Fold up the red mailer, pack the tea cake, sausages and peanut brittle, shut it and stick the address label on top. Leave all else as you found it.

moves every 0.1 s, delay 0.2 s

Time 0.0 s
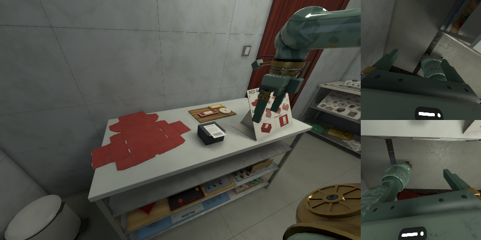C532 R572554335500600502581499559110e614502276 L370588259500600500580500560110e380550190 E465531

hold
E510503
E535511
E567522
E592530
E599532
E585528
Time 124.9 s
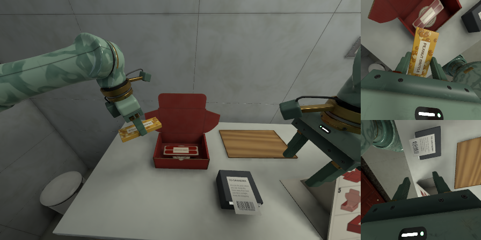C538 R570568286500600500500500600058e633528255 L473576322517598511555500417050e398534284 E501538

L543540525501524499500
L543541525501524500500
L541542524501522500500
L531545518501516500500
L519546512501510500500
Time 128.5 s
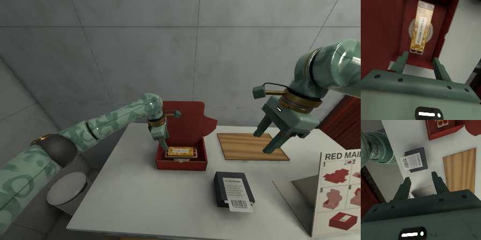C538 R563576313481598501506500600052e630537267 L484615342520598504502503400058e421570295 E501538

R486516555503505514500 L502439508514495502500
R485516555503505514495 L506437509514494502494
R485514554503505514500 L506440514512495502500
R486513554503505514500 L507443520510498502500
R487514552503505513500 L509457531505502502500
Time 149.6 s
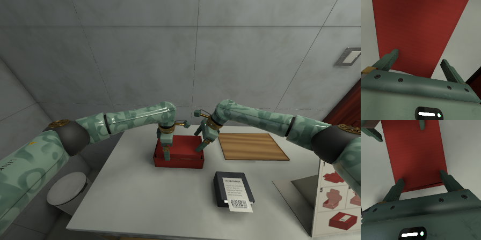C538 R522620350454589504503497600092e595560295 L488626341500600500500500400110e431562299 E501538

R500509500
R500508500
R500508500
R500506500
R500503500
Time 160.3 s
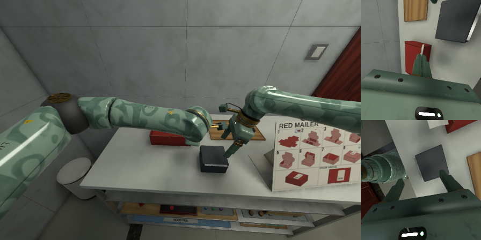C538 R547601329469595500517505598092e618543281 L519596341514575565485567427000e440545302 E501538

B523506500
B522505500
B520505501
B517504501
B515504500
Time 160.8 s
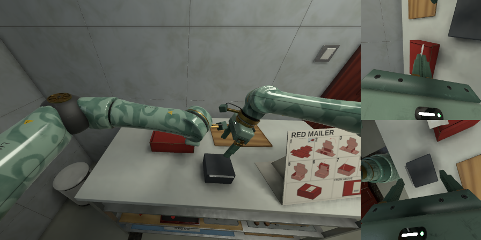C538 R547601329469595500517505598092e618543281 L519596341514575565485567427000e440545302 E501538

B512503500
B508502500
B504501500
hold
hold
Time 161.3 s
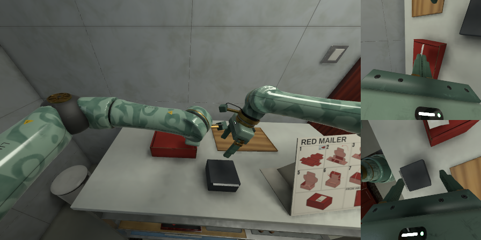C538 R547601329469595500517505598092e618543281 L519596341514575565485567427000e440545301 E501538

hold
hold
R491500510501499501500 L492501506501501498500
R480501523502498503500 L482502513503501495500
R467503537503497504500 L470504522504502492500
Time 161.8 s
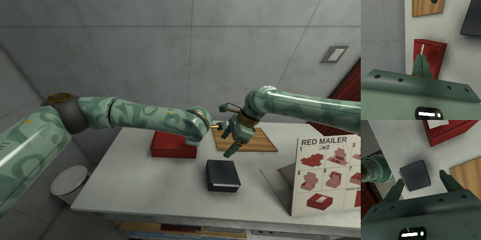C538 R547601329469595500517505598092e618543281 L519596341514575565485567427000e440545302 E501538

R459504546504496505500 L462505528506503490500
R456504551505495506500 L457505531507504489500
R456504551506495507500 L458506531507504488500
R459510547505496506500 L466515525509503490500
R465518540505497505500 L476525517511502493500
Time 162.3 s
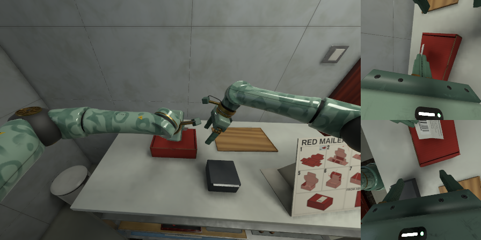C538 R530603349462592502509501600092e599548294 L502599353527566570492574434000e418553297 E501538

R479524523 L488526508509501497500
R493524508 L497519502506500499500
R500515501 L501510499
L502503498502500500500
R500500499
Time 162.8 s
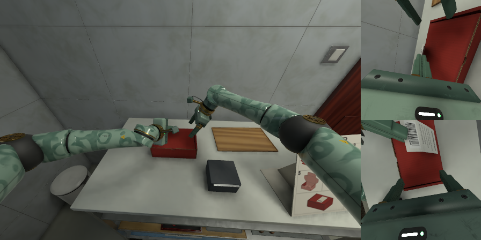C538 R515613365455589505504497600092e577558300 L492609361536551578499584446000e407567290 E501538

L500499499500500500500
hold
hold
hold
hold
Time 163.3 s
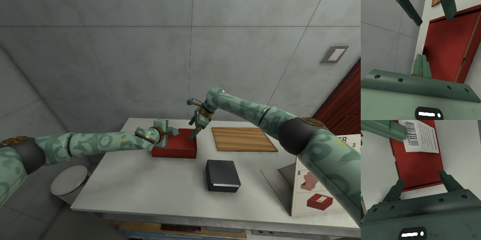C538 R515614365455589506505496600092e577559300 L492610361536550579499585447000e407568289 E501538

R500509500500500501500e499502500 L500504499501500500500
R500519500 L500510497502500500500
R500523499 L500514494502500500500
R500521499 L499514490503500500500
R500515499 L499517488e499513494
R500508500 L500519489502500500500e500513494
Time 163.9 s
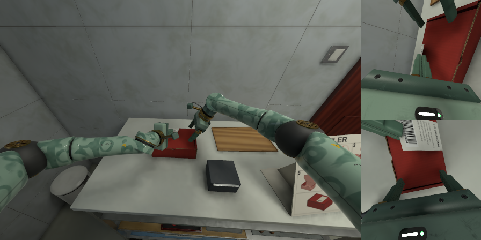C538 R515621365454589505505496600092e576561300 L492614359536548580499586449000e407571288 E501538

R500505499 L500517491503500500500e501514494
R500505499 L500514493
R500504499 L499509496501500500500
R501507500 L500505497500500500510
R501509500 L500501498500500500509
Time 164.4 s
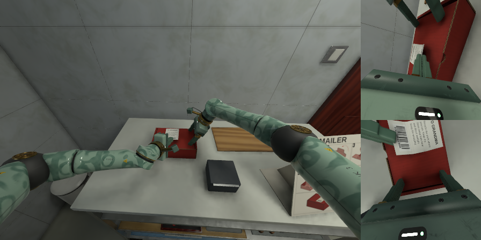C538 R515626365454589506505496600092e575565300 L492623355536544582499588453000e407579285 E501538

R501510500 L500497498
R501511500 L499496497
L499496493
L500495487499500500500
L500494485497499501500
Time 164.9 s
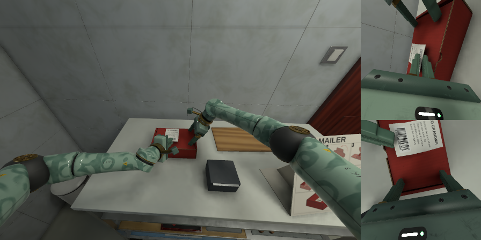C538 R515626366454588505504496600092e574565300 L491623354536544582499588453008e406580285 E501538

L500495493491495504500
L501496503485491508503e516483518
L502497507479488511503e528475525
L501496509475486514489
L502496520478487513500
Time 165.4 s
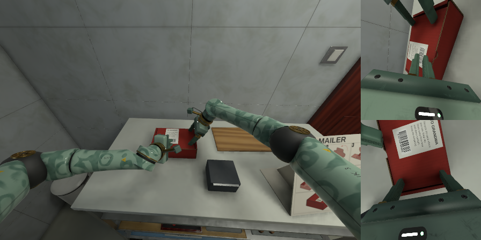C538 R515626366454588505504496600092e574565300 L491620349528556578498582443011e408576288 E501538

L503498535483490509500
L502500549490495504500
L502502556
L501509549
L501515536
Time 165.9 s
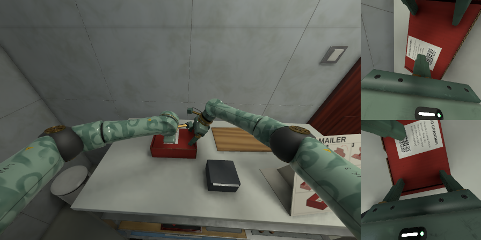C538 R515626366453588505504496600092e574565300 L492619364501582557498557418000e428566299 E501538

L500517520501500500500
L500514506
L500509501
hold
hold
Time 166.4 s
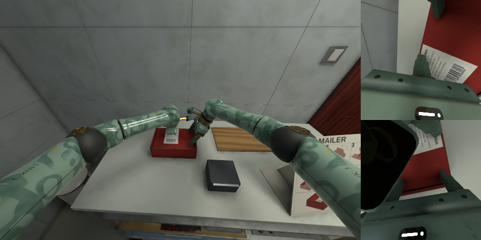C538 R515626366453588505504496600092e574565300 L492626380501582557498557418000e440568300 E501538

hold
L499503501
L494503501
L484503500500499500500
L486503496
L502503492
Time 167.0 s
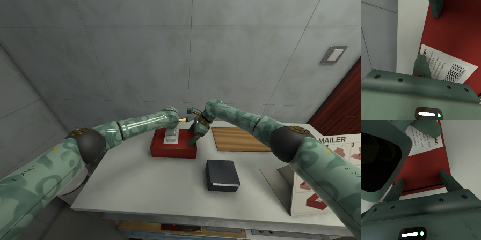C538 R515626366453588505504496600092e574565300 L491626380502582558498558418000e439569300 E501538

L517504489
L525504486
L516504485
L497504486
L482504487
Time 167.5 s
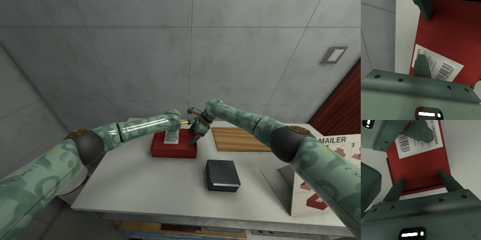C538 R515626366454588505505496600092e574565300 L495626374501581558499558419000e438570299 E501538

L475504487
L485504487
L503503487
L518504486
L525504484
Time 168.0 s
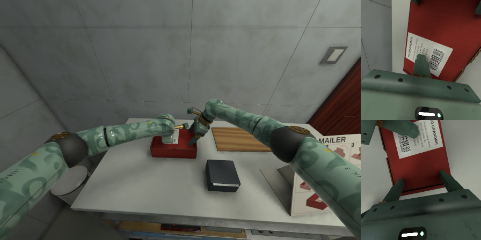C538 R515626366454588505504496600092e574565300 L488627367501581558499558419000e428571297 E501538

L516504485
L497503486
L483503487
L476503489
L488503491
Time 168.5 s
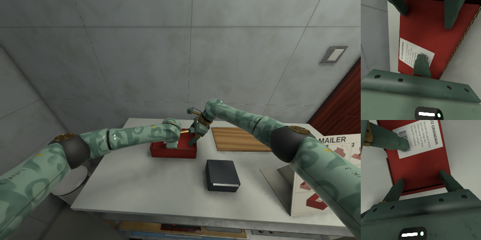C538 R515626366453588505504496600092e574565300 L493627359501581558499558419000e429572297 E501538

L512503494499500501500
L522503496
L516503498
hold
hold
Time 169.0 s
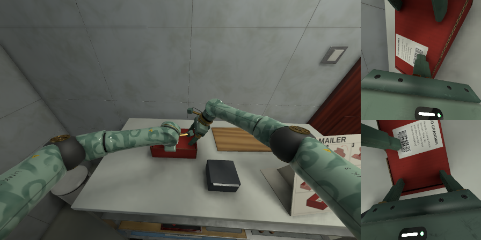C538 R515626366454588505505496600092e574565300 L493627355500582558499558418000e426573297 E501538

hold
R502499499 L501489500499500499510
R505486498 L496474500499500499526
R519469493 L478462500
R532459486 L460457497500500500523
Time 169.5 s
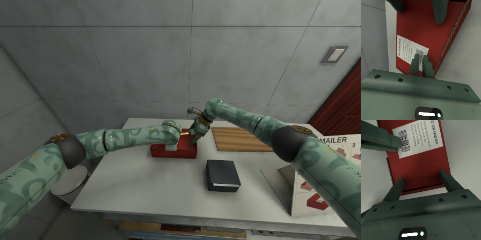C538 R516625365454589505505497600092e575565299 L493624355501582557499557418024e427572296 E501538

R540460483e548476488 L451457496
R540465485e542478486 L451463497500500500511
R532474488 L461472499
R522482491 L474481499
R512491495 L486490499
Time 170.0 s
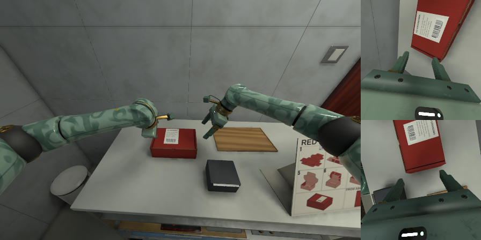C538 R534606359455589507505495600092e596554295 L471603353501582558499558418060e408560292 E501538

hold
hold
hold
hold
hold
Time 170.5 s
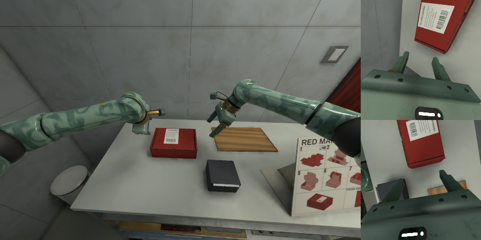C538 R538602357454589506505496600092e601552293 L466599353501582557499557418060e402557289 E501538

hold
hold
hold
hold
hold
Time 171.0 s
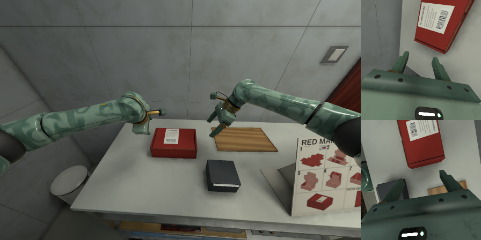C538 R538602357454589506505496600092e601552293 L466599353501582557499557418060e402558289 E501538

hold
hold
hold
hold
hold
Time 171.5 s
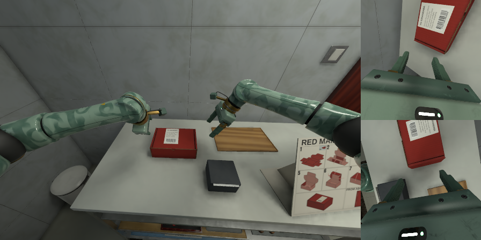C538 R538602357454589506505496600092e601552293 L466599353501582557499557418060e402558289 E501538

done
